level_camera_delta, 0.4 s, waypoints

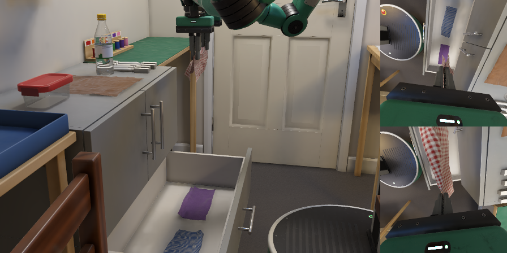R 53 223 1555, 0 100 0, -97 0 23, 3. L 15 225 1364, 1 100 0, -98 1 22, 4. Base. Camera 1127, 0 32 95, 100 0 0

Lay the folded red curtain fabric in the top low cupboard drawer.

R500607501500500500501 L500607500500500500496 B500500500
